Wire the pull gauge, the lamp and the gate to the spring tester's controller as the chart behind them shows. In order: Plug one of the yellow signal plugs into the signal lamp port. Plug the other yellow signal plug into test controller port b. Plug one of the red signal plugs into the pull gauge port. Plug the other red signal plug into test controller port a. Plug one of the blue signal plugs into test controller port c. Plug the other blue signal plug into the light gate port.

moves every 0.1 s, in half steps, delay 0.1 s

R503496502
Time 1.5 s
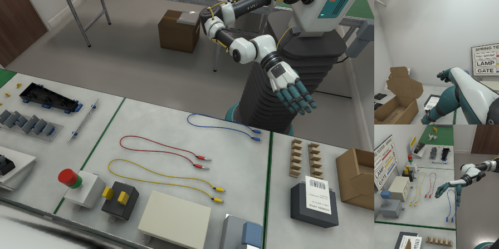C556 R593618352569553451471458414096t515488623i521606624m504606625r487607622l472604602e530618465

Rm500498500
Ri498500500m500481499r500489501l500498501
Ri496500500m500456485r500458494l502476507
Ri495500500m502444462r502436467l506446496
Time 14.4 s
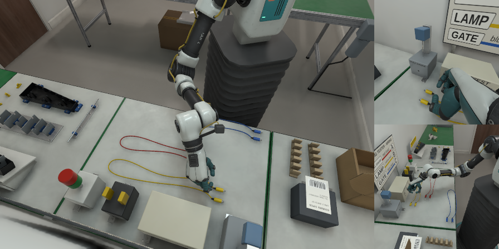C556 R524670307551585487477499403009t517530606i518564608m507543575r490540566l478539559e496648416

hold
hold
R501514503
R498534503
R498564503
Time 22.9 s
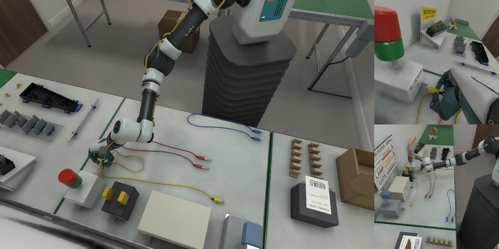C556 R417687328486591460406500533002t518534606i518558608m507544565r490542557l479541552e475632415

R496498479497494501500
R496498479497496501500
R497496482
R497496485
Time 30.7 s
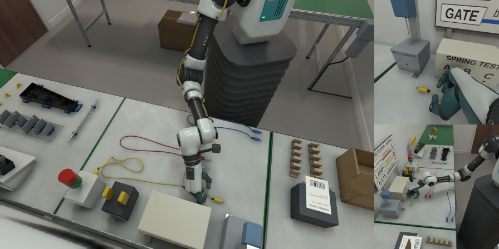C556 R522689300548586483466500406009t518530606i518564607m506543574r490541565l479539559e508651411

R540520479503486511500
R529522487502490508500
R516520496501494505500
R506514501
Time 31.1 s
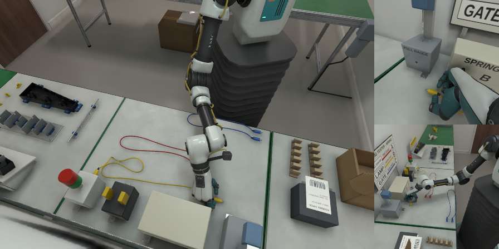C556 R528693296544589488475500403009t518530606i518564607m506543574r490541565l479539559e515651406

R503512506
R501510505
R503510506
R502506504
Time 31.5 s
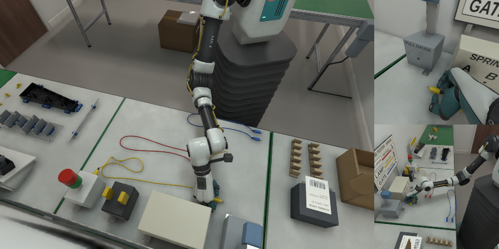C556 R529696297544589489475500403009t518530606i518564607m506543574r490541565l479539559e516651407

hold
hold
hold
Rt500505500i501495500
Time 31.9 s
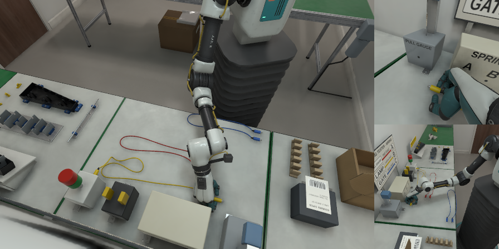C556 R529697297544589489475500403009t518530606i518564607m506543574r490541565l479539559e516652407

hold
hold
Ri500495500
Rt500497500i500499500
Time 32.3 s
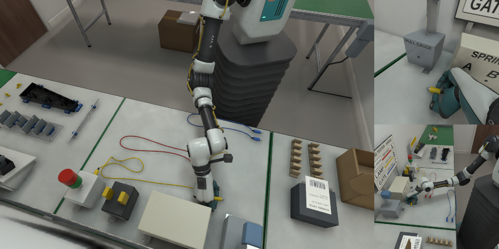C556 R529697297544589489475500403003t518534606i518560608m506543574r490541565l479539559e516652407

Rt499500498i500497498m500500499r500500499l500500499
Rt500504497i501495497m500500497r500500497l501500497
Rt500507497i501494497
Ri501495498m500500497r500500497
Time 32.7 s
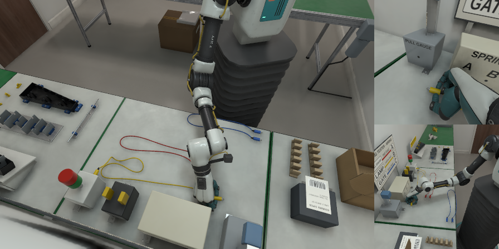C556 R529697297544589489475500403002t518533605i519558607m506543572r490541564l479539557e516652407

Rt500503499i500497499m500500497r500500497l501500497
Rt500502500i500498500m500500497
Rm500500497r500500497
Rm500500497r500501498l500501499
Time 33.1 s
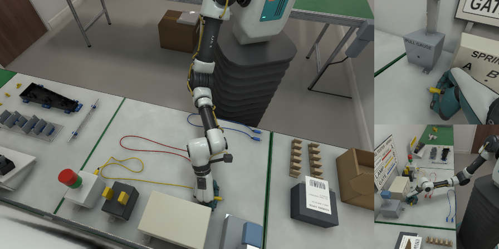C556 R529697297544589489475500403002t518534606i518558607m506543569r490540560l480539554e516652407

hold
R502494501
R502488501m500501499r499501499l500501499
R501476510
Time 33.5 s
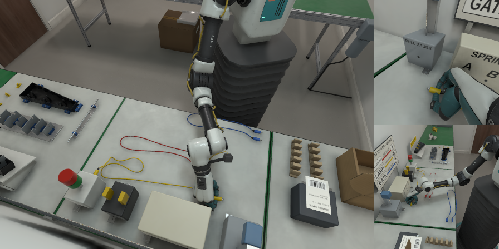C556 R529697297544589489475500403002t518534606i518559608m506543566r490541559l479540553e516652407

R501464519498502499500
R495456527497514494500t501503499i501496499
R489454531495528488500
R482454531496542484500
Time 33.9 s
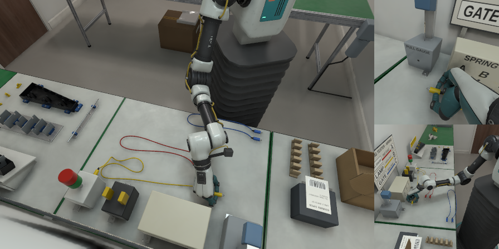C556 R528691300545588485470499405003t518534606i518558608m506544565r490542558l479541553e514652410

R477460528494550483500t500505498i501496498
R472466523492556486500i501495497m500500499r500501499
R470472519493558489500t500506497i501494497m500500498r500501498l500501499
R468476516493562491500t501507497
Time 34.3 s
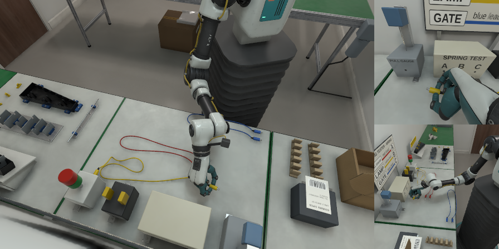C556 R522683305545582464438500422002t518534606i519558608m506544565r490542557l478541552e513656421

R463482515494568494500i501493496m500501498l500501499
R462486513497572498500t501508496l500500499
R461492512500574500500i501492496
R462494505505574503500
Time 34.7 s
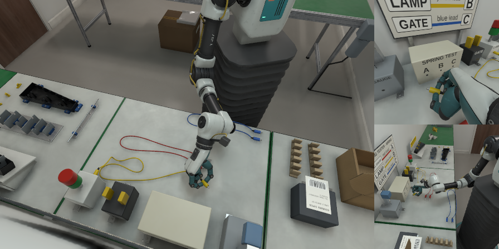C556 R514680306527580446410501456002t518534606i519558607m506545563r490543556l478542551e521657423

R461500503510576503500
R462504498514574504500
R462510494520572502500
R467516490523566500500
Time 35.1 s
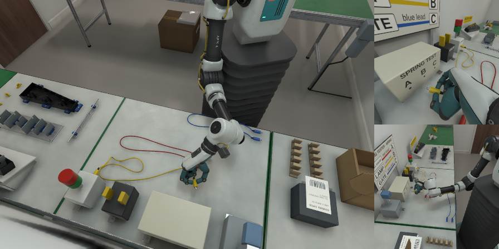C556 R505682306499584446400501502002t518534606i519557608m506545563r490543556l478542551e529655411

R473522487523558497500
R482522487517542498500
R488518488513528498500
R494510494507514500500t501507497i501493497
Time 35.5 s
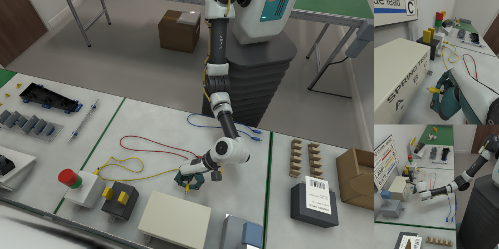C556 R501686304486590458405500531002t518534606i519557608m506545563r490543556l478542551e532649399

Rt501505498i501496498r500501499
Rt500504499i500497499m500500501r500501500
Rm500499501r500500501l501500501
Ri500496498m500499502
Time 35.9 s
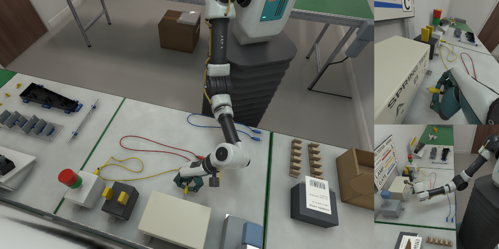C556 R500687304485591460406500534003t518534607i518558608m506545563r490543556l478542551e533647395

Rt501504498r500499501
hold
R501498503
hold
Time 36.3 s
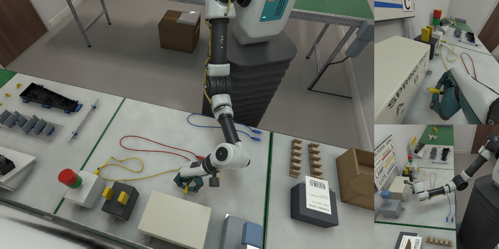C556 R500687304485591460406500534002t518534606i518558608m506544565r490542557l478542552e533647395

hold
R501496503
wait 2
R496494491
R493494480497498501500
R491494472
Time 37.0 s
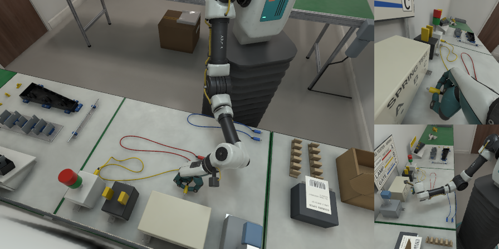C556 R500687303485590460406500534002t518534606i518558608m506544565r490542557l478542552e532646393

R492496474
R493496480
R497496485
R499496490
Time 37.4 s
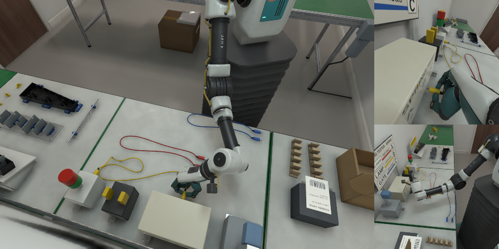C556 R498687298485590459406500533002t518534606i518558608m506544565r490542557l478542552e532644390

R500494493
hold
R501496498
R501496498t501505498i501495498
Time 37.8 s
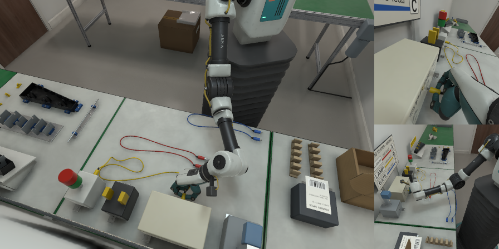C556 R498687297485590459406500533002t518534606i518558608m506544565r490542557l478542552e532642388

Rm500500499
Rt501506497i501494497r500501499
Rt501507497i501493497m500501499l500500499
Rt501508496i501492496m500501499
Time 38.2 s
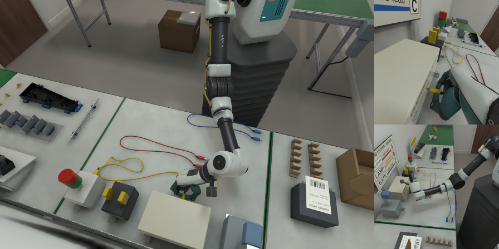C556 R498687296485590459406500533002t518534606i518558608m506545564r490543557l478542552e532642388

Rt502514493i503487492m500500501l500499500
R501496498t503522487i504480486r500499500l500500501
Rt504524484i505478484m500499500
R500496496m500500499l500501500
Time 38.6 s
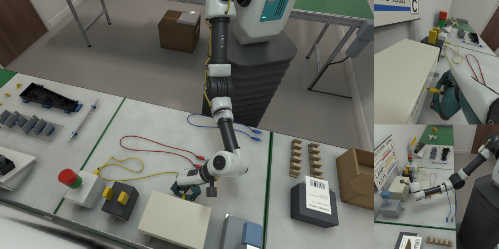C556 R498687296485590459406500533001t518535606i519557607m506544564r490542557l478541552e532642388

Rt504524484r500501499
hold
R500496496l501500499
R500496493
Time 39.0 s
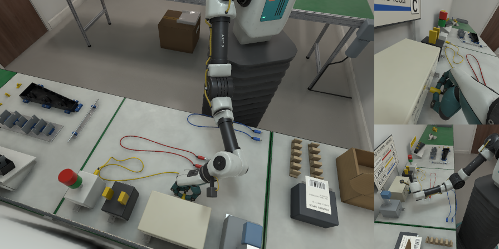C556 R498687296485590459406500533001t518535606i519557608m506545563r490543556l478542551e532642387

R499494490
R500494488
R499494486
R500494484
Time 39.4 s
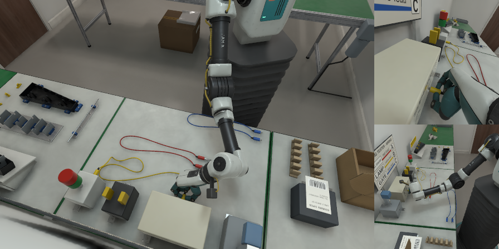C556 R498687295485590459406500534001t517536606i518558608m506545563r490543556l478542551e533641386

R500492484
R500492484
R501492487
R502494489
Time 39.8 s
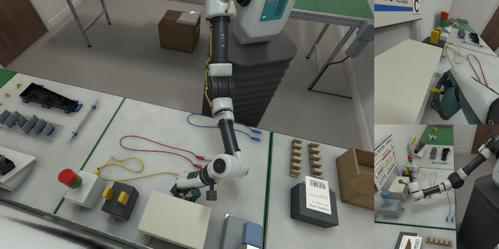C556 R498687294485590460406500534000t517536606i518558608m506545563r490543556l478542551e533640385

hold
R500496488
R500496493
R498496499
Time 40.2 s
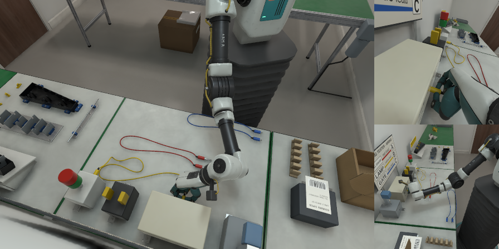C556 R498687294485590459406500534000t517536606i518558608m506545563r490543556l478542551e533640385

R500496504
R499496509
R501496510
R502496508500500500500
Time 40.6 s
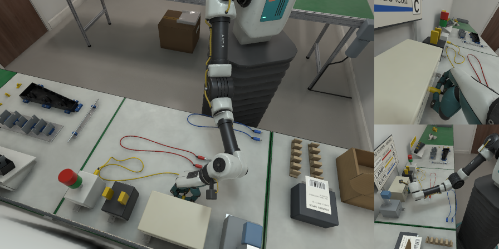C556 R497687295485590459406500533001t518535606i519557608m506545563r490543556l478542551e532641386

hold
hold
R501496503t502513493i503487493
R500496500t499500500i500499500
R498496499t500498500i500502500
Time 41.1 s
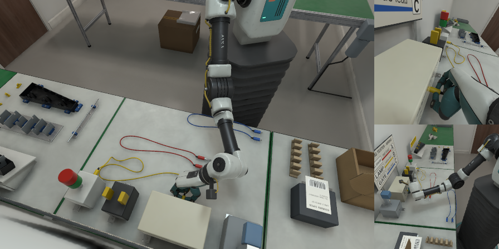C556 R497687295485590459406500533001t518535607i518557608m506545563r490543556l478542551e532641386

Rt500496500i500504500
R501498503t500495499i499507499m500499503r500499502l500499501
R503496506t500494500m500500506r500500504l501497503
R505486519t500497500m500499507r500499504l500499504
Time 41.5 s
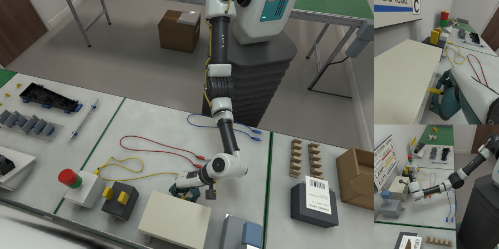C556 R497687295485590459406500533010t518529606i518564607m506544566r490543558l478541552e532641386

R510476531t500501500i500501500m500500506r500497504l500499503
R513462549495500501500t500502500m500500505r500497504l500499506
R515458565492496502500r500499504
R514458575486484504500m500500502r500500504
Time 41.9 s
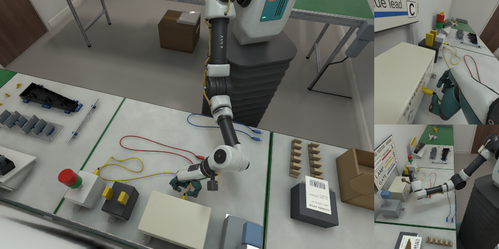C556 R499682302485589457405500533010t518529606i518565607m506544573r490540563l478539558e531647395

R511464576482470503500r500500502
R507472578477454503500r500500502
R504478576476440502500
R502484575478432498500
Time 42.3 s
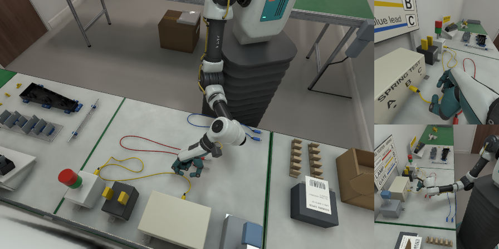C556 R501677316497582443400501507010t518530606i518565607m506544574r490540566l478539559e524657419

R502490571481428496500
R502496564486426496500
R503502558490424497500
R503508550497424498500
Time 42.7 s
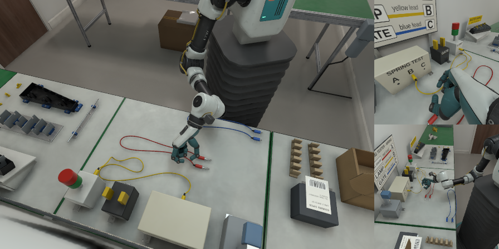C556 R502676328527576441408502460010t518530606i518565607m506544574r490540566l478539559e499653445

R503512546502424501500
R503518541504424505500
R505522535507426509500
R505526526507432511500
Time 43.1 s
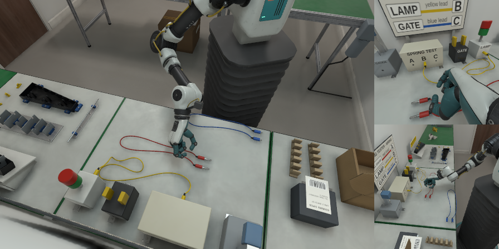C556 R504678337547577458433501426010t518530606i518565607m506544574r490540566l478539559e476637452

R507528520508440514500
R507526511506454513500
R508522507505468512500
R506520501502480508500
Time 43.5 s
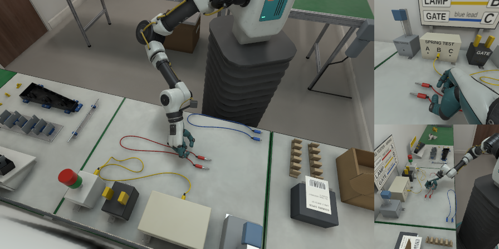C556 R505684341552583481466501406010t518530606i518565607m506544574r490540566l478539559e464624448

R505518499501488505500
R505510499
hold
hold
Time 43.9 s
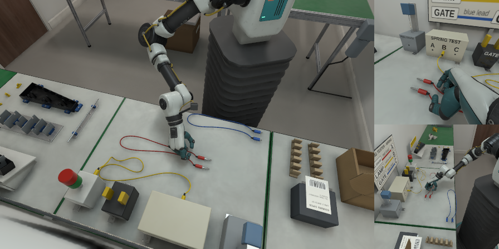C556 R506687342551585485471500404010t518530606i518565607m506544574r490540566l478539559e466627448

hold
hold
R501498498
R502498497
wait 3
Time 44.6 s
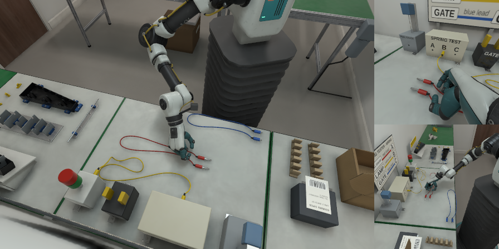C556 R506687341551585485470500404010t518530606i518565607m506544574r490540566l478539559e466627448

R515502495501500503500
R530508492501500505500
R544514489501500510500
R547520488504498514500
R538524490503498511500
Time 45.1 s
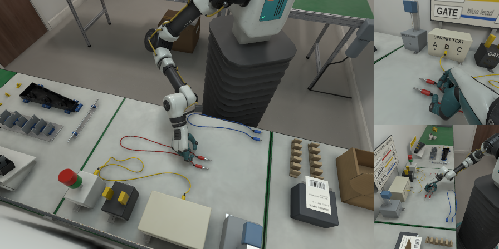C556 R511689340548587485470500404010t518530606i518565607m506544574r490540566l478539559e478639448

R527524493502498508500
R515522497
R508516502501500503500
R504514505
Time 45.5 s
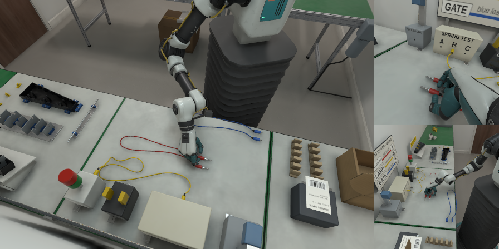C556 R515694339544589487472500404010t518530606i518565607m506544574r490540566l478539559e486645448

R503512506
R503512506
R502510504i500500501
hold
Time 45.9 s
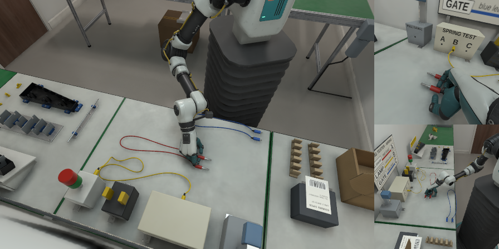C556 R515697340543589487471499404009t518530606i518565607m506544574r490540566l478539559e488646449

R502502501
hold
hold
Rt499503500i500496500
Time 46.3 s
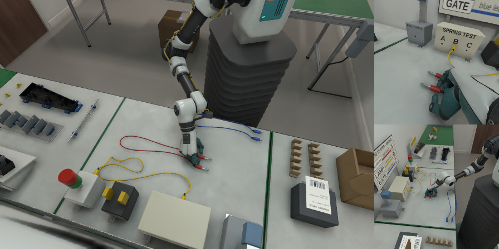C556 R515697340543589487472499404009t518530606i518565608m506544574r490540566l478539559e488646449

Rt499505500i500495500
Ri500495500
Rt500503500i501495500
Ri500497500
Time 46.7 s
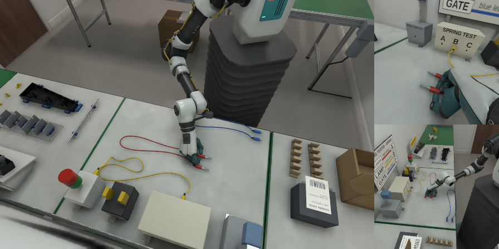C556 R515697340543589487472499404003t518534606i518560608m507544574r490540566l478539559e488646449

Rt500499500i500497499
Rt500503498i501494497m500500498r500500497l500501498
Rt501507497i502491496m500500497l501500497
Rm500500497r500500497l501501497
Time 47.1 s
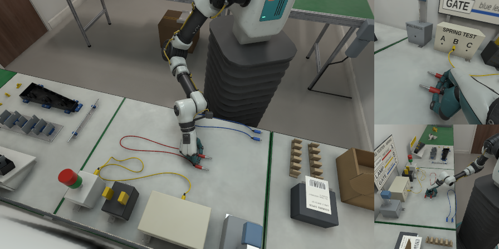C556 R515697340543589487472499404002t518533606i518558607m507544573r490540565l478539558e488646449

Rm500500497r500500497l501501497
Rt500507497m500500497r500500497
Rm500500497r500500497l500500498
Rt500507497m500500497r500500497l500500498
